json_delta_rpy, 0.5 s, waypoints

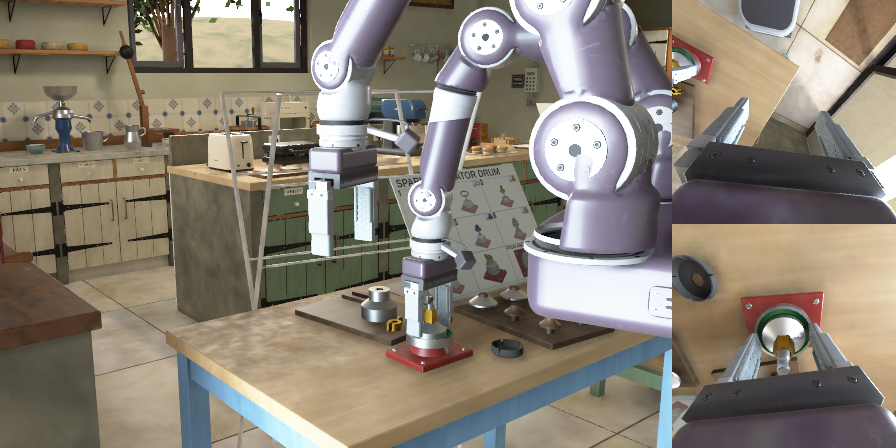R 396 -134 901, -1 0 -100, 22 97 0, 68. L 381 164 1111, 0 0 -100, 0 100 0, 94. Base. Camera -114 940 1315, 54 -82 -20, -84 -55 -1

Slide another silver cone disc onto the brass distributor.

{"right": {"position": {"x": 0.6, "y": -11.0, "z": 64.7}, "rotation": {"roll": 0.0, "pitch": -0.1, "yaw": 0.0}}, "left": {"position": {"x": -0.3, "y": 0.2, "z": 0.1}, "rotation": {"roll": 0.1, "pitch": 0.0, "yaw": 0.0}}}
